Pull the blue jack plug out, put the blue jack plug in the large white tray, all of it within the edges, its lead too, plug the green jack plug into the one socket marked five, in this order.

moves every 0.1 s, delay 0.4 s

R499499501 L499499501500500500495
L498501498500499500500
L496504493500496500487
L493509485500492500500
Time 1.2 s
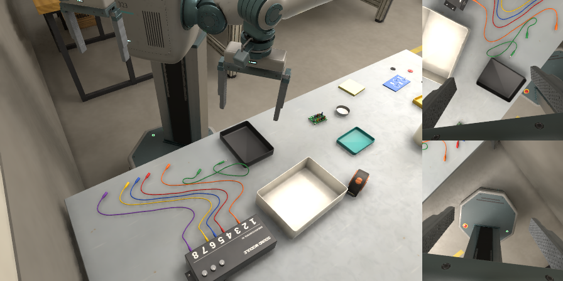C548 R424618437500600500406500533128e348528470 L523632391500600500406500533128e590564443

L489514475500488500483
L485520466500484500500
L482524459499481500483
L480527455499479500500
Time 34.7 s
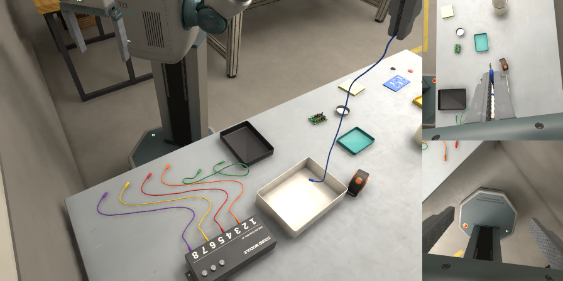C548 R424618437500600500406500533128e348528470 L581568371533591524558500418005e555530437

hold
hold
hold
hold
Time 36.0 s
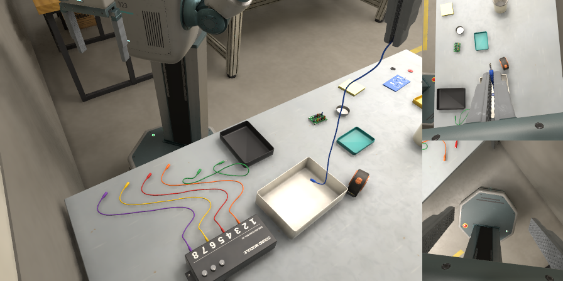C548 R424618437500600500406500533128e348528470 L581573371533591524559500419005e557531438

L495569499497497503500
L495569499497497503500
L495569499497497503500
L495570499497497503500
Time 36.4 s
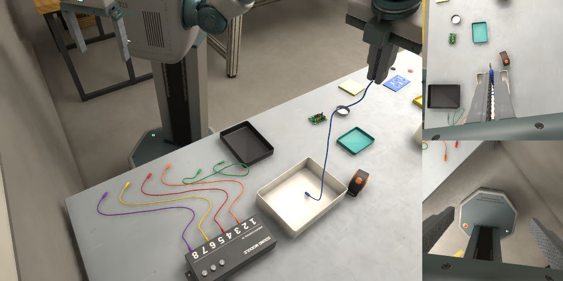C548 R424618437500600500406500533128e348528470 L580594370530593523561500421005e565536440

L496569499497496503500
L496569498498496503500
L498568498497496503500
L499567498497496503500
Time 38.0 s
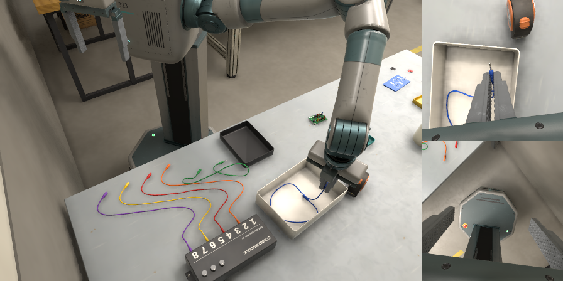C548 R424618437500600500406500533128e348528470 L579685366514598517576501435005e585576427

hold
hold
hold
hold
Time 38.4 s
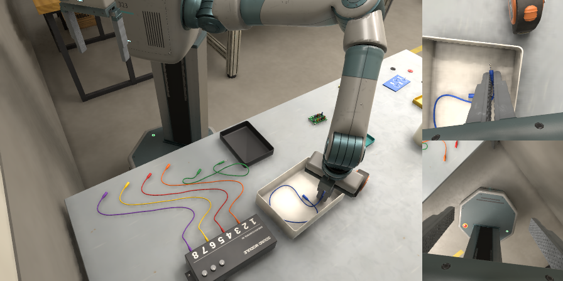C548 R424618437500600500406500533128e348528470 L579694365512598515577500436005e586580424

hold
L500498501
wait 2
L500498501500500499510
hold
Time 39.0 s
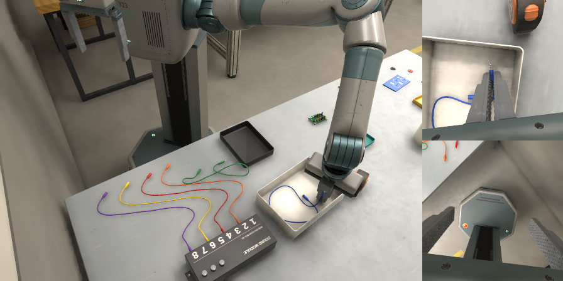C548 R424618437500600500406500533128e348528470 L580695365512598515577500436005e586581425

hold
L499499501500500500500
L499494501
L499487501
L499473501
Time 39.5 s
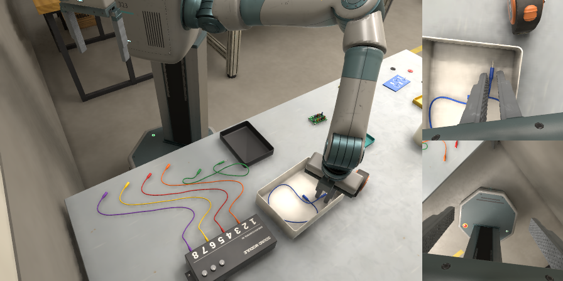C548 R424618437500600500406500533128e348528470 L580694365513598515577500436015e585580424

L499459502
L491450505500501501503
L477449512499503501500
L461459518498506502504
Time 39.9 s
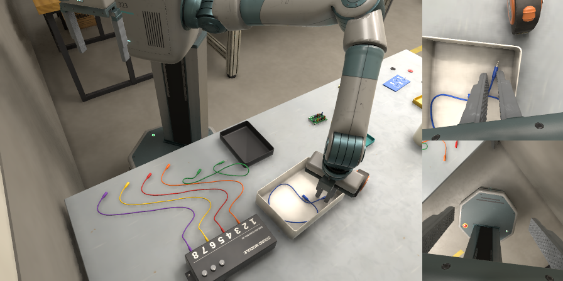C548 R424618437500600500406500533128e348528470 L580692365513598515577500436015e586580424

L448475524498508502500
L440488528498509503504e494480507
L435496529498509503500
L434497529497510504504
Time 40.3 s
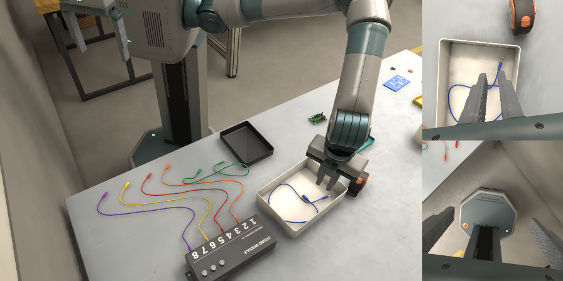C548 R424618437500600500406500533128e348528470 L577679366512598514576500435018e586573430

L434498530497510504500
L434498530497510505505
L434498530497509505500
L433498530498509505504
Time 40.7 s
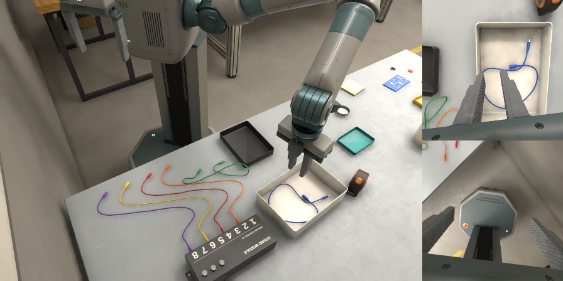C548 R424618437500600500406500533128e348528470 L556673375511599509568499427030e585565434

L433498529498509505500
L435503529498510505505
L439511527497510506500
L449523523498509505500
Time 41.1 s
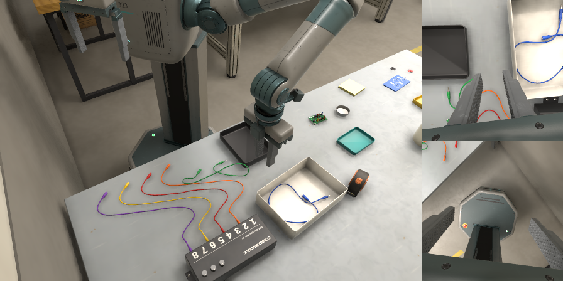C548 R424618437500600500406500533128e348528470 L537672384508600505560499420035e581560433

L463534517
L477537511
L488533506
L495522503
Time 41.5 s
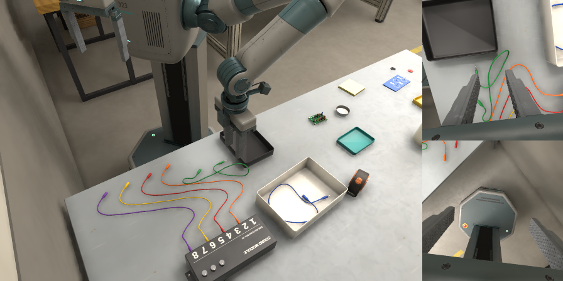C548 R424618437500600500406500533128e349528470 L513674394503600501550499413044e573555426

hold
hold
hold
hold
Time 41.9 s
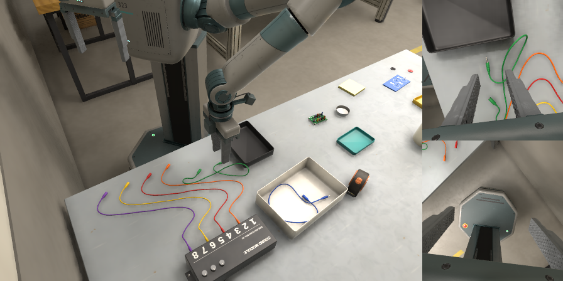C548 R424618436500600500406500533128e349528470 L506685398502600501547500412044e564559415

hold
hold
hold
L500500501
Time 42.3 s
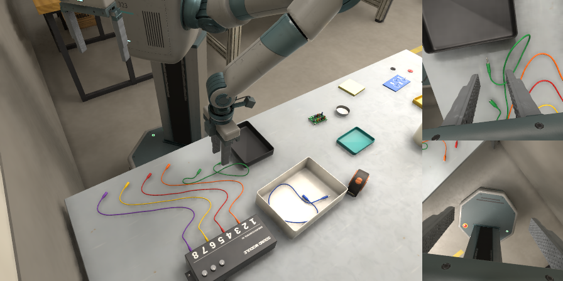C548 R424618437500600500406500533128e349528470 L506687398501600500547500412044e564561413

hold
hold
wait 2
L499505503499500500486
L499511505499500501471
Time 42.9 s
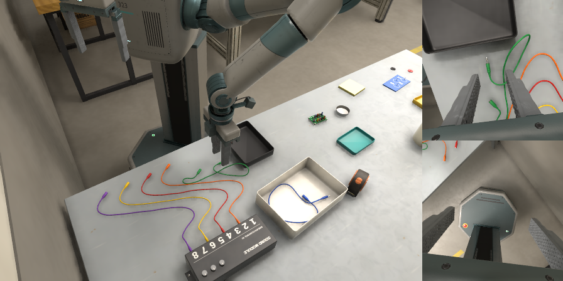C548 R424618437500600500406500533128e349528470 L506687398501600501547500412044e564561413

L498516506e496510490
L498518506
L499517505
L499514504
L499511502
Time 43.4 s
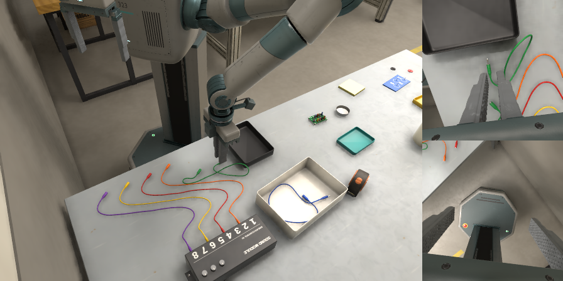C548 R424618437500600500406500533128e349528470 L505690399500600500547500412015e564562412

L499510501
hold
L500503501
hold
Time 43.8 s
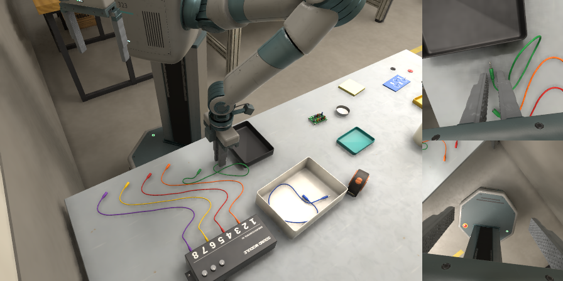C548 R424618437500600500406500533128e349528470 L505695400500600500547500412015e563566409

hold
hold
L500500501500500500485
hold
hold
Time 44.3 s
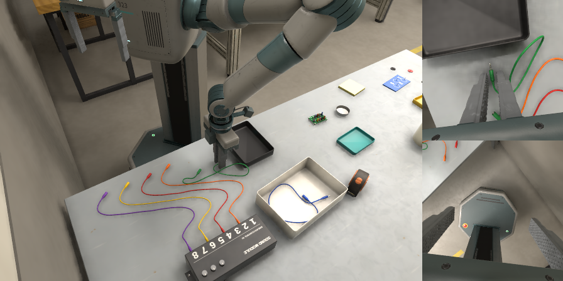C548 R424618437500600500406500533128e349528470 L505698400500600500547500412015e563568407

hold
L500499501
L500493501499501500500
L500484501499503500500
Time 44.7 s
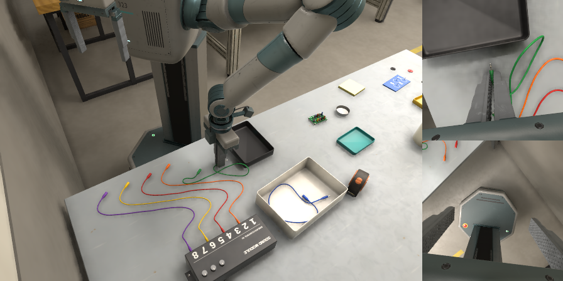C548 R424618437500600500406500533128e349528470 L505698400500600500547500412005e563568407

L499469499500506500500
L498458496500509500500
L497457489500514499500
L496464483500518499500
L495476478500520499500
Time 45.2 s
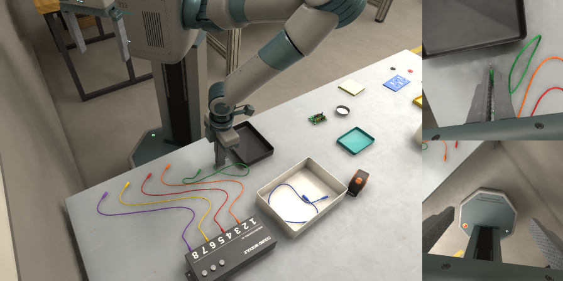C548 R424618436500600500406500533128e349528470 L505696400500600499546500411005e563567409

L495485475500522500500
L495492472500522500500
L494495470500523500500
L494497468500523500500
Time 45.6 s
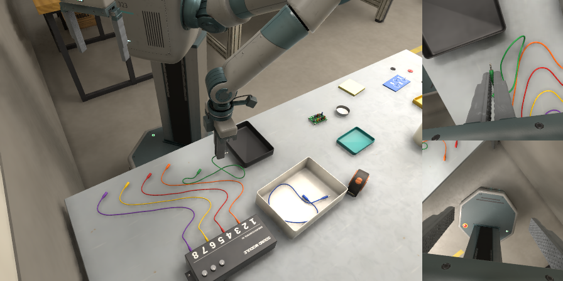C548 R424618437500600500406500533128e349528470 L504682396500600499530499404005e564557415

L494497468499523500500
L494498467499522500500
L494498468499522500500
L494498469499523500500
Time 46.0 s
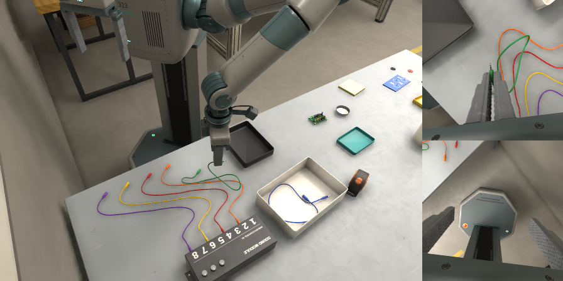C548 R424618437500600500406500533128e349528470 L503679387500600500507500400005e563557414

L494498470499523500500
L495498472499523500500
L494498472500522500500
L494498472500522500500
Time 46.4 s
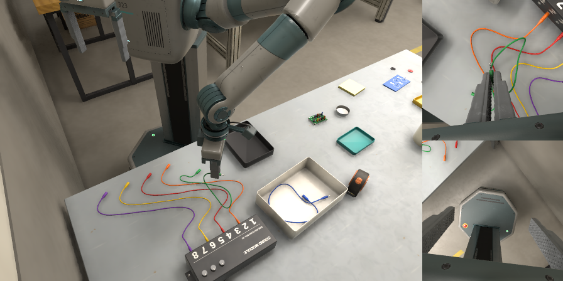C548 R424618437500600500406500533128e349528470 L501679376500600500481500402005e560560410

L494499473500522500500
L495498473499523500500
L495498473499523500500
L495499474499523500500
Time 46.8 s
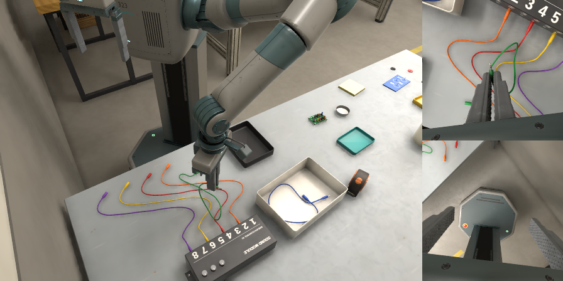C548 R424618437500600500406500533128e349528470 L499678364500600500452500412005e557563406

L495500474499522500500
L495504477499521500500
L497508480500519500500
L498518484500513500500
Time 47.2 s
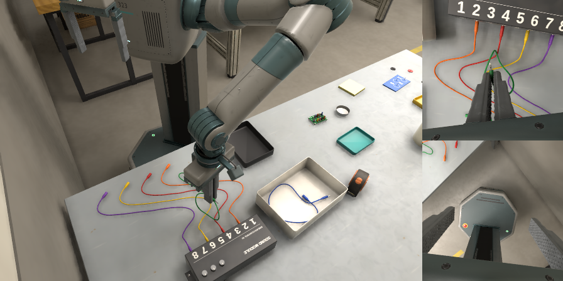C548 R424618437500600500406500533128e349528470 L497678355500600500430500428005e554567402

L500528486
L501533489499502500500
L502530491
L504521493
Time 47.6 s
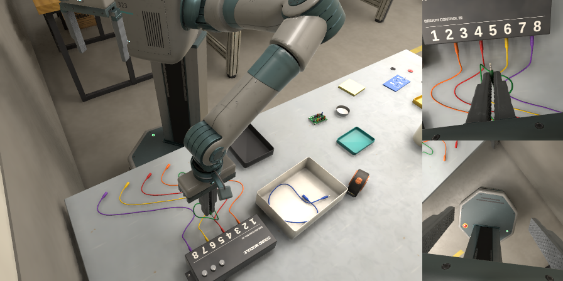C548 R424618437500600500406500533128e349528470 L496680347500600500416500445005e551571398

L504511494
L505504494
L504500493
L503499495
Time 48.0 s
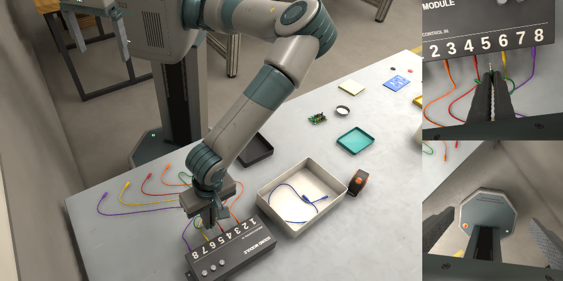C548 R424618437500600500406500533128e349528470 L496691342500600500413500450005e547577394

hold
hold
hold
hold
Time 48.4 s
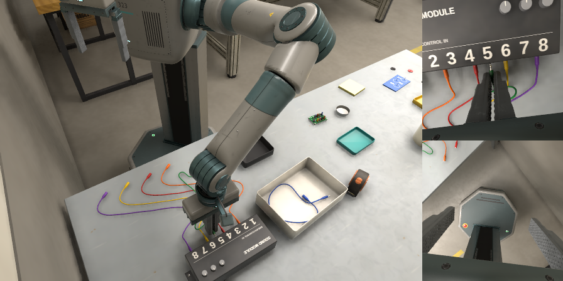C548 R424618437500600500406500533128e349528470 L498693340499600500413499450005e547579393

hold
hold
hold
hold
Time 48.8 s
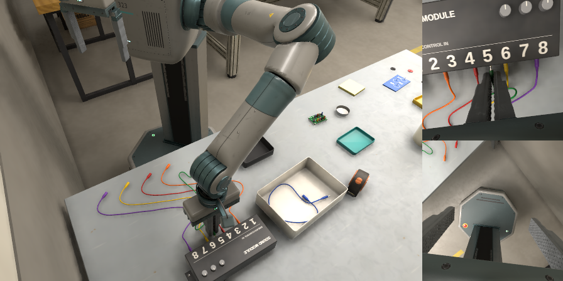C548 R424618437500600500406500533128e349528470 L498693339500600500413499450005e547580393

hold
hold
hold
hold
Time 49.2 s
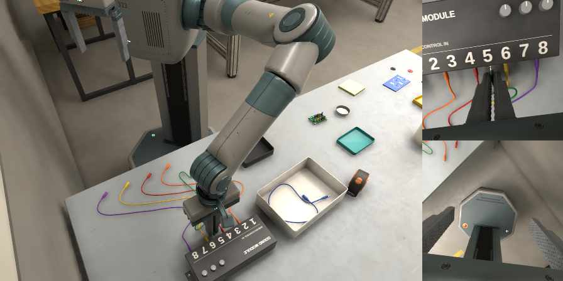C548 R424618437500600500406500533128e349528470 L498693339500600500413499450005e547580393

hold
hold
hold
hold
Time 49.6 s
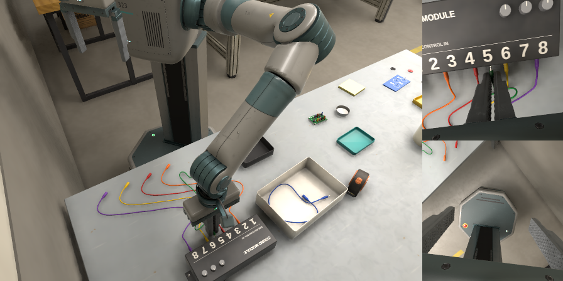C548 R424618437500600500406500533128e349528470 L498693339500600500413499450005e547580393

hold
hold
hold
L500499501
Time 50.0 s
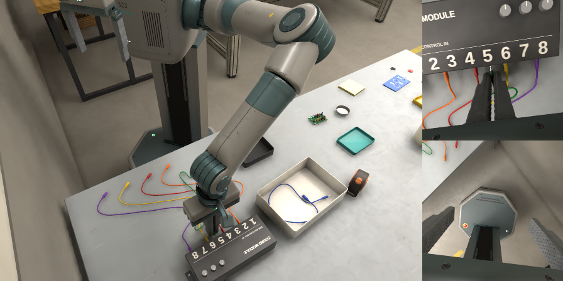C548 R424618437500600500406500533128e349528470 L498693339500600500413499450005e547580393

L500499500
L501499499
L501499498
L501499498
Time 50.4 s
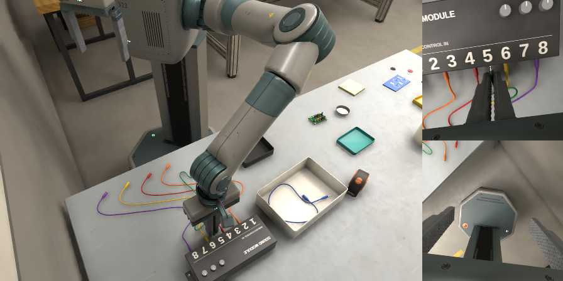C548 R424618437500600500406500533128e349528470 L498693339500600500413499450005e547580393

L502499498
hold
hold
hold
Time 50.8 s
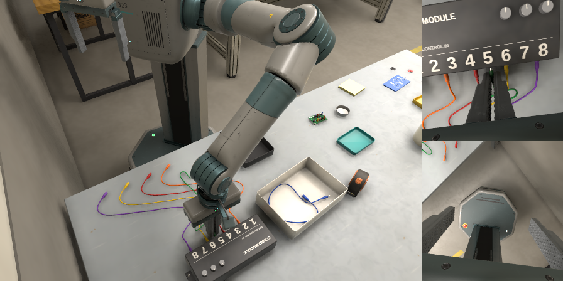C548 R424618437500600500406500533128e349528470 L498693339499600500413499450005e547580393

L501498498
L502498496
L503498494
L504499493
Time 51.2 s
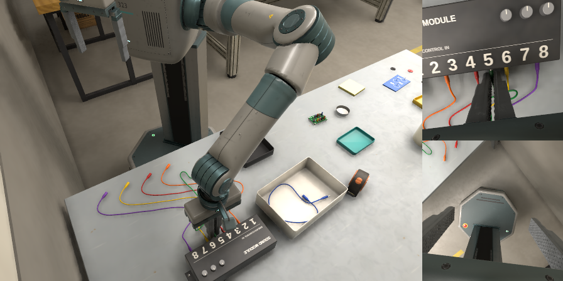C548 R424618437500600500406500533128e349528470 L499693338499600500413499450005e547580393

L504499493
L505499492
hold
hold
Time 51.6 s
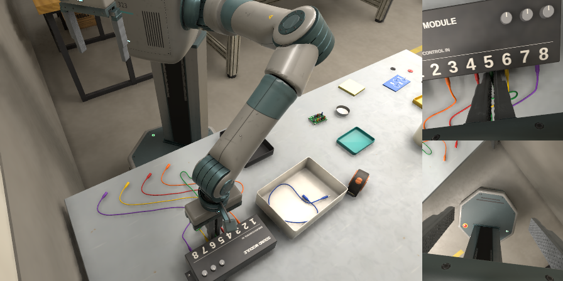C548 R424618437500600500406500533128e349528470 L499693337499600501413500450005e547581392

hold
hold
hold
hold
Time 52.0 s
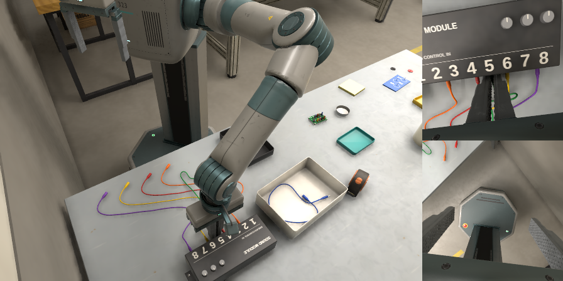C548 R424618437500600500406500533128e349528470 L500693336499600501413500450005e546582392

hold
hold
L501499498
L500499500
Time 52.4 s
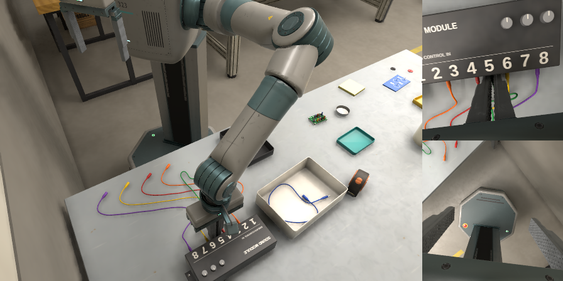C548 R424618437500600500406500533128e349528470 L500693336499600501413500450005e546582392

L499499502
L499499503
hold
hold
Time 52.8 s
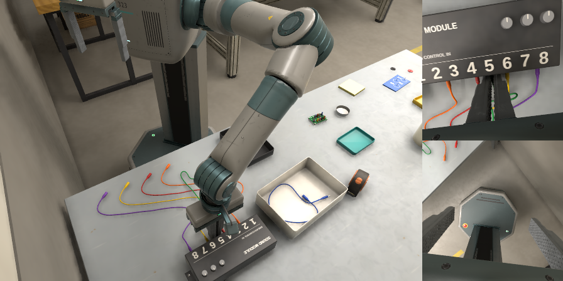C548 R424618437500600500406500533128e349528470 L500693336499600501413500450005e547582392

R499499502
hold
hold
L499498502
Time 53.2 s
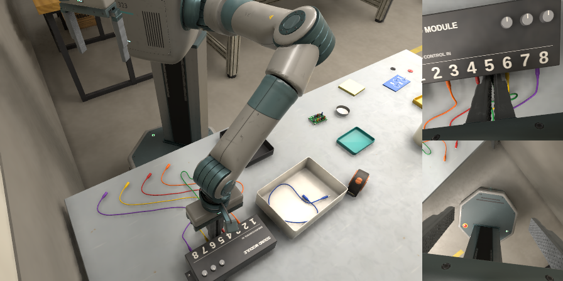C548 R424618436500600500406500533128e349528470 L500693336499600499413499450005e547581392

L499498501501500500510
L499498501501500500508
L500497501500500500500
L500492501
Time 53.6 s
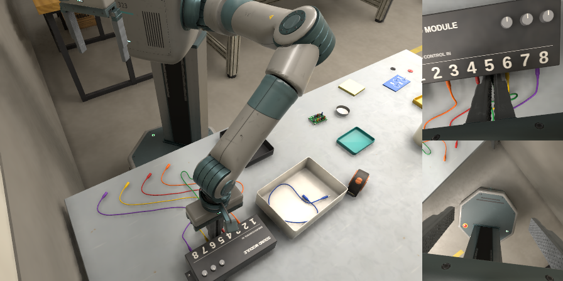C548 R424618437500600500406500533128e349528470 L500693336500600499413499450005e547580392

L500484501
L499471502
L498459503500500500511
L496448507e507478512
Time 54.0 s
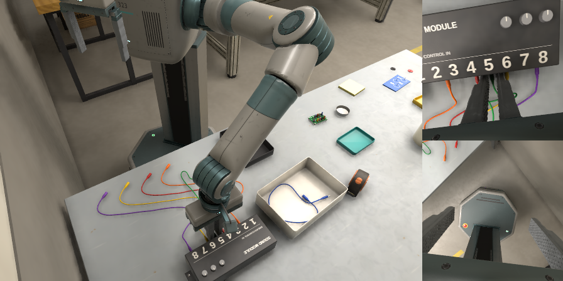C548 R424618437500600500406500533128e349528470 L499693336500600500413500450013e546581392

L494442511500500500512e508476514
L492444516
L491451517500500499504
L492463514
